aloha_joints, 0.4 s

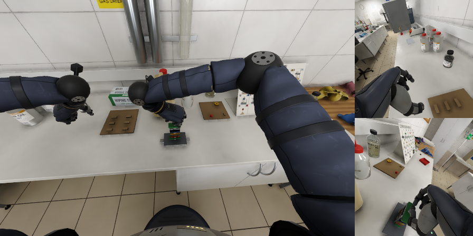R joints 105 -2 -107 88 -87 110 -4, 485 -1 159, 17 1 -98, 4 -100 0, 4, tips 17 33 107, 19 58 109, 7 44 67, -10 42 60, -22 40 54. L joints 129 58 -134 119 -112 99 -19, 497 400 201, 39 7 -92, 17 -98 0, 39, tips 15 -9 124, 15 -84 125, 7 -44 74, -10 -40 66, -21 -39 60. Torso joints 680. Base. Camera 130 -2 561, 68 -2 -73, -3 -100 0
[2.260, 1.020, -2.330, 2.071, -1.949, 1.724, -0.334, 0.41, 0.015, -0.009, 0.124, 0.015, -0.084, 0.125, 0.007, -0.044, 0.074, -0.010, -0.040, 0.066, -0.021, -0.039, 0.060, 1.830, -0.030, -1.861, 1.539, -1.514, 1.920, -0.067, 0.04, 0.017, 0.033, 0.107, 0.019, 0.058, 0.109, 0.007, 0.044, 0.067, -0.010, 0.042, 0.060, -0.022, 0.040, 0.054, 0.680, 0.000, 0.000, 0.000]

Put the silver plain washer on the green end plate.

[2.255, 1.016, -2.331, 2.066, -1.949, 1.720, -0.333, 0.41, 0.014, -0.010, 0.124, 0.015, -0.084, 0.126, 0.007, -0.044, 0.074, -0.010, -0.040, 0.066, -0.021, -0.039, 0.060, 1.779, -0.028, -1.856, 1.535, -1.559, 1.924, -0.058, 0.00, 0.017, 0.036, 0.105, 0.019, 0.054, 0.107, 0.007, 0.044, 0.067, -0.010, 0.042, 0.060, -0.021, 0.040, 0.053, 0.681, 0.000, 0.000, 0.000]
